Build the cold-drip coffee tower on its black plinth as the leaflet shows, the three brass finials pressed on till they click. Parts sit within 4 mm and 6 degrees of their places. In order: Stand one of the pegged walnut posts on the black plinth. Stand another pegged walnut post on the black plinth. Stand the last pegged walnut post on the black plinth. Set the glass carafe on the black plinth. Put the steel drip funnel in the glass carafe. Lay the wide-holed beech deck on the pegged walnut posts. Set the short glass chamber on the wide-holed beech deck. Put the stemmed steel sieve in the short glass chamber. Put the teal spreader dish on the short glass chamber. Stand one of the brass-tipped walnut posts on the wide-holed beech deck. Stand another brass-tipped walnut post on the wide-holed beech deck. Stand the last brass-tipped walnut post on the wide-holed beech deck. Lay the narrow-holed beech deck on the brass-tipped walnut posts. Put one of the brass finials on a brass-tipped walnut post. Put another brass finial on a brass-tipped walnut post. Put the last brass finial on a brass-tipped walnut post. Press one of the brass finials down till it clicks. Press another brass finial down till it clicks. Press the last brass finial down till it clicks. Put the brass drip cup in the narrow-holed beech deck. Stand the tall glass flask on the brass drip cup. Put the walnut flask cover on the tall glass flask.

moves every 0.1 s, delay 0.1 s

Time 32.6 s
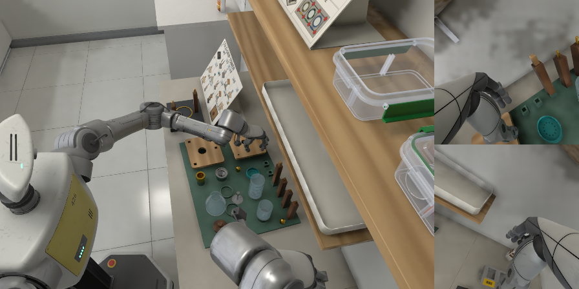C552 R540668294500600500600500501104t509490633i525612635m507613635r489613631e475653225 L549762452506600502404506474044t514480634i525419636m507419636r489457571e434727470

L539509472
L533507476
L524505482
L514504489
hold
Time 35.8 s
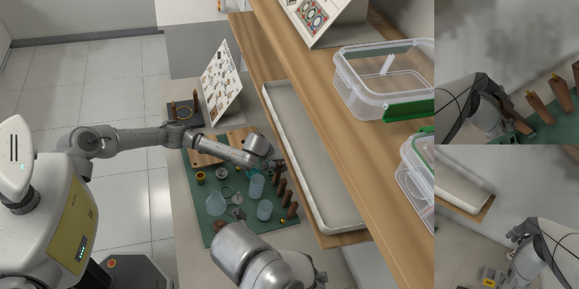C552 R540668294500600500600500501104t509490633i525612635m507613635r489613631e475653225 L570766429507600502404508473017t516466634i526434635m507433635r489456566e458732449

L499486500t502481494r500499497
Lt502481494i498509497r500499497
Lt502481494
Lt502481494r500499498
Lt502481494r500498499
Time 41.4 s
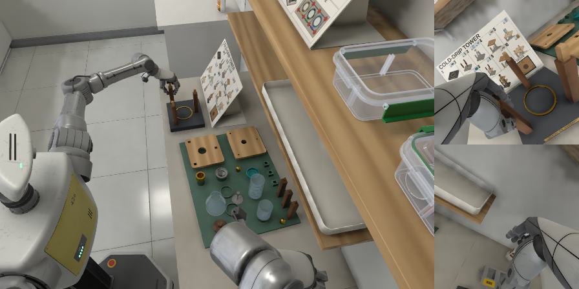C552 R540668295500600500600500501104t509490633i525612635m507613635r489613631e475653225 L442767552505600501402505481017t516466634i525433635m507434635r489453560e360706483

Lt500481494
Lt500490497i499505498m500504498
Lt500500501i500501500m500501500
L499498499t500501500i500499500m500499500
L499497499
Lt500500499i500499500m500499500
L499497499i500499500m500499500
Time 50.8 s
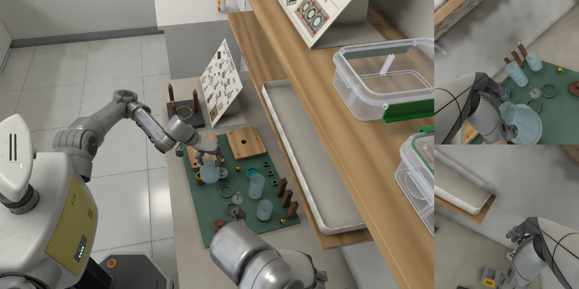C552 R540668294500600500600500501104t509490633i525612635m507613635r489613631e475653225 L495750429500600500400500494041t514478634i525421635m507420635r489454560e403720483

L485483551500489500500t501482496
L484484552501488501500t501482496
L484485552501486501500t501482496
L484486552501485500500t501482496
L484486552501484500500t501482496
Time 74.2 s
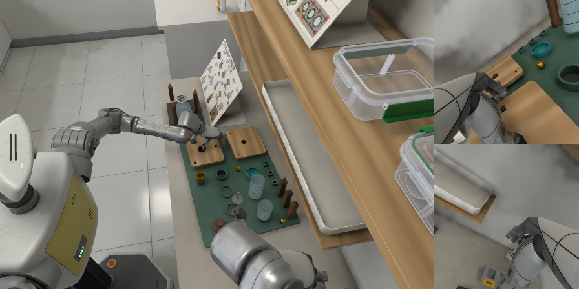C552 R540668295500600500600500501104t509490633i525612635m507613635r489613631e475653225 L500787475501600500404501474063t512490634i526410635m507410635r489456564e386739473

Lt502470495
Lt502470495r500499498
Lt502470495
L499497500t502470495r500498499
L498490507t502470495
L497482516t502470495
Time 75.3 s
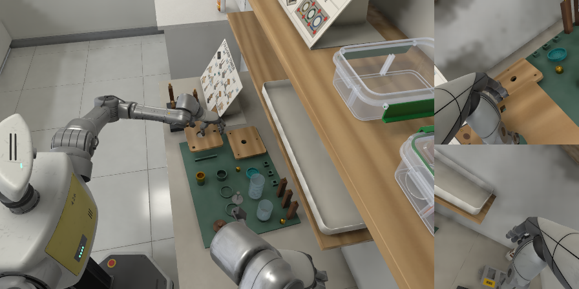C552 R540668295500600500600500501104t509490633i525612635m507613635r489613631e475653225 L498772488501600500403501474063t512490634i526410635m507410635r489453560e385728480

L494469526t502470495
L493469526t502470495
L492469526500501500500t502470495
L491470526t502470495
L490471526500501501500t502470495
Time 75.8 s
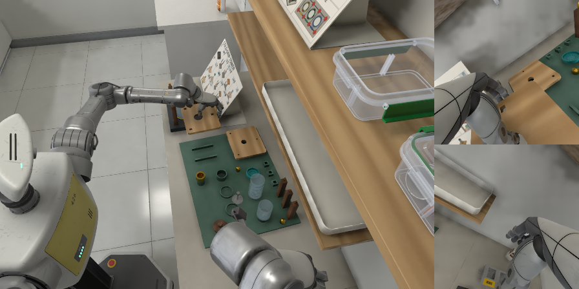C552 R540668295500600500600500501104t509490633i525612635m507613635r489613631e475653225 L495757502500600500403500476063t512490634i526410635m507410635r489453560e382714485

L488473527501501501500t502470495
L485475528t502470495
L482479529500501501500t502470495
L480483530500502501500t501470495
L479487531t501470495
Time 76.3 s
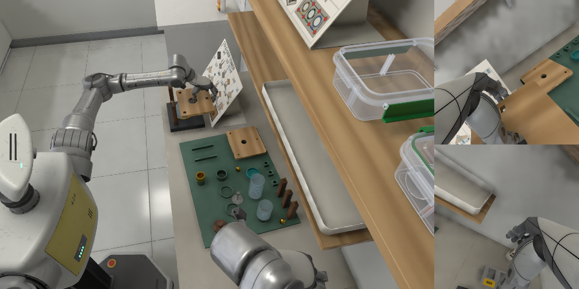C552 R540668294500600500600500501104t509490633i525612635m507613635r489613631e475653225 L486745518499600499402499478063t512490634i526410635m507410635r489453560e378704488

L478490531t501470495
L477493531500501501500t501470495i499515498
L477495531t501470495
L478497531t501470495
L480500528501500500500t501470495i498515499
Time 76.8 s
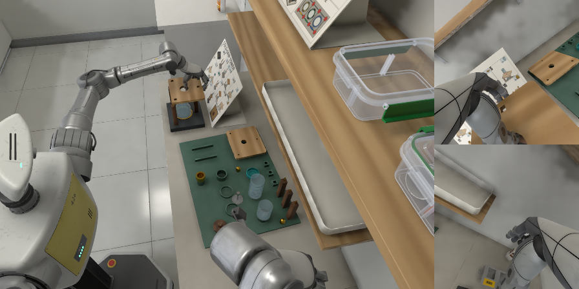C552 R540668295500600500600500501104t509490633i525612635m507613635r489613631e475653225 L476742533499600499402499480063t512490634i526410635m507410635r489453560e376702488

L487507517t501470495
L495513505t501470495
L499509499t501470495
Lt501470495
Lt501470495
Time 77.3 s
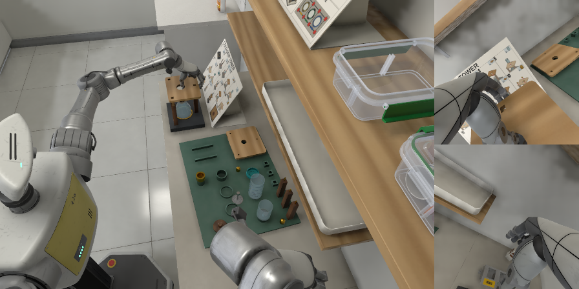C552 R540668295500600500600500501104t509490633i525612635m507613635r489613631e475653225 L472747540499600500402499480063t512490634i525410635m507410635r489453560e376704487

Lt501470495
Lt501470495
Lt501470495
L499500499t501470495
L499504498500501500500t501470495
L499506498t501470495
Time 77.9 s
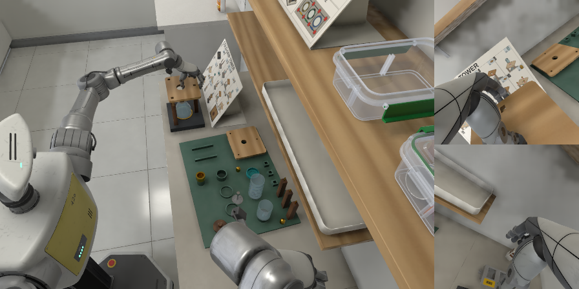C552 R540668295500600500600500501104t509490633i525612635m507613635r489613631e475653225 L472747540499600500402499480063t512490634i525410635m507410635r489453560e375704487

L499506499t501470495e503501500
L499507499t501470495e503501500
L499510498t501470495e503503500
L499513498t501470495
L499513499t501470495
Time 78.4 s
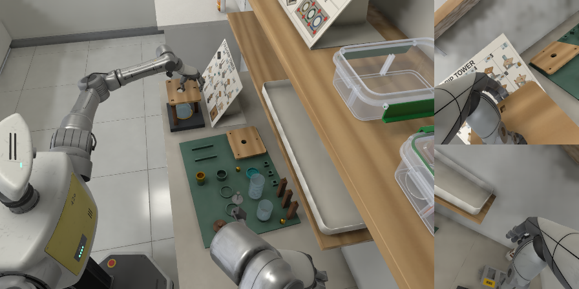C552 R540668295500600500600500501104t509490633i525612635m507613635r489613631e475653225 L472753540499600500402499480063t512490634i525410635m507410635r489453560e376707487

L499509499t501470495
Lt501470495
Lt501470495
Lt501470495
Lt501470495
L499499499499500500500t500485499i500508500m500508499
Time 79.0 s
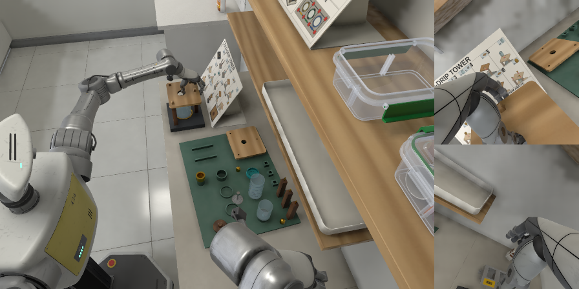C552 R540668294500600500600500501104t509490633i525612635m507613635r489613631e475653225 L472756540500600500402500481063t512490634i525410635m507410635r489453560e376708486

L499498499t500499500i500500501m500501500
L498498499500500500500t500501500i500499500m500499500
L498497499
Lt500499500i500499500m500499500
L499496499t500501500i500499500m500499500
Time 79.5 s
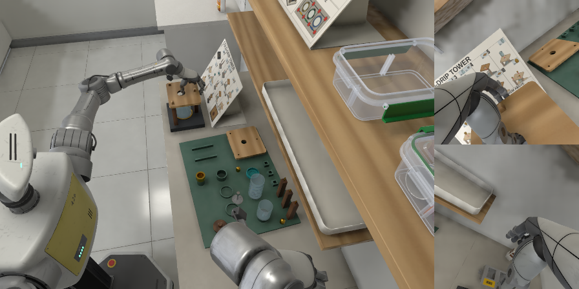C552 R540668295500600500600500501104t509490633i525612635m507613635r489613631e475653225 L472756540500600499402500481068t512492634i526408636m507408635r489453560e376708486

L499491499t499504500i500495500m500495500
L499481498t499508500i500493500m500492500r500502505
L502476492t499506500i500493500
L508476482t500502500i500497500r500501506
L515483469r500501506
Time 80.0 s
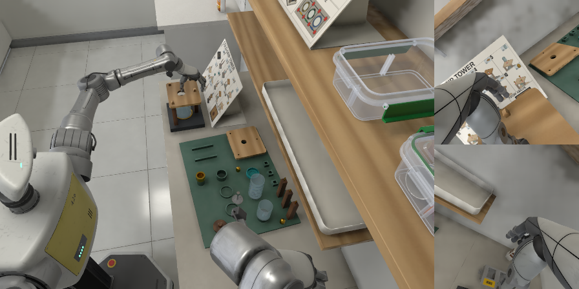C552 R540668295500600500600500501104t509490633i525612635m507613635r489613631e475653225 L473749538500600500402500480082t510499634i526400636m507400635r489455565e375705487

L521492458500501500500r500501505
L525499451500502500500
L526501449r500501502
L525502449499502499500
L525502449499503499500
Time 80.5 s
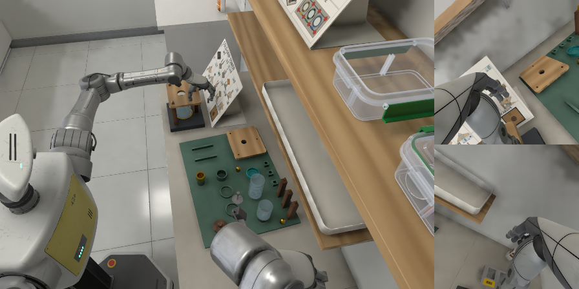C552 R540668294500600500600500501104t509490633i525612635m507613635r489613631e475653225 L486747516499600500402499482082t511498634i526400636m507400635r489457571e377705487

L525502449500504500500
L525501449500504500500
L525500449499504499500
L525500449499504499500
L525500449500504499500
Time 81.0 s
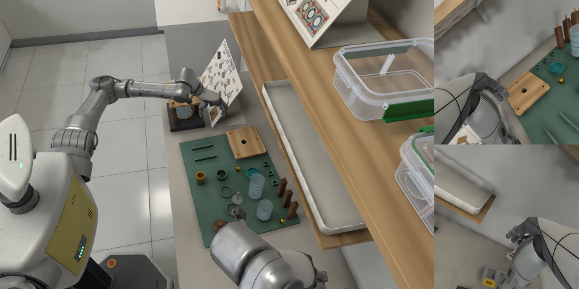C552 R540668294500600500600500501104t509490633i525612635m507613635r489613631e475653225 L500748490500600500401499489082t511498634i526400636m507400635r489457571e385708488

L525500449500504500500
L525499449499505500500
L525499449499505499500
L525499449500505499500
L525499449500504499500
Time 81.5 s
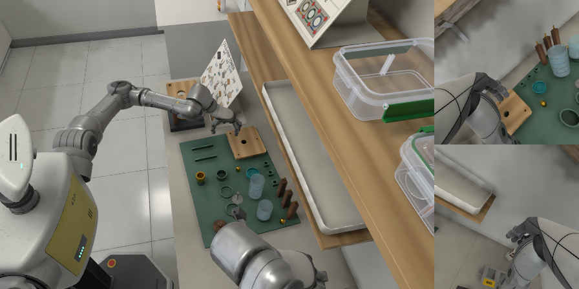C552 R540668294500600500600500501104t509490633i525612635m507613635r489613631e475653225 L514749464499600500400499496082t511498634i526400636m507400635r489457571e402712486

L525499449500504499500
L525500449499504500500
L525500449500504500500
L525501450500504499500
L525502449500504499500
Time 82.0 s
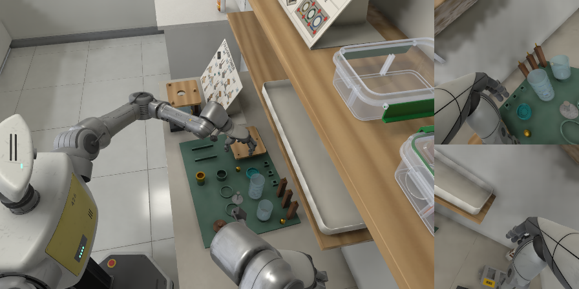C552 R540668294500600500600500501104t509490633i525612635m507613635r489613631e475653225 L530750436500600500400500504082t511498634i526400636m507400635r489457571e428722476

L524504449499504499500
L524505449500504499500
L523508449500503499500
L523511450500503500500
L522515451
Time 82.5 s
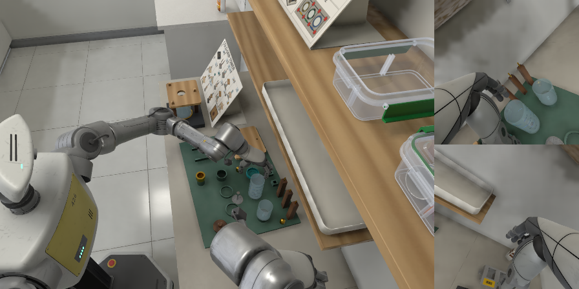C552 R540668294500600500600500501104t509490633i525612635m507613635r489613631e475653225 L542753412500600500400500510082t511498634i526400636m507400635r489457571e444728464

L520517453500502499500
L517520456
L513520465
L508517475
L504512486
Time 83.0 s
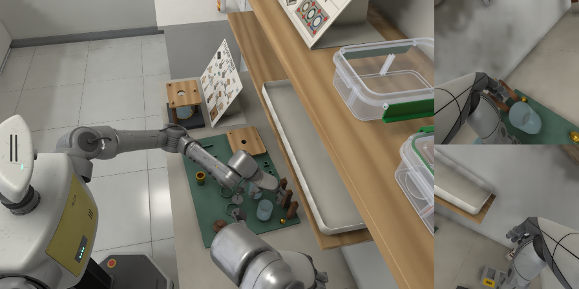C552 R540668294500600500600500501104t509490633i525612635m507613635r489613631e475653225 L552763391500600501401500512082t511498634i526400636m507400635r489457571e457734446

L501505494
L499500499
hold
hold
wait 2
L499499501
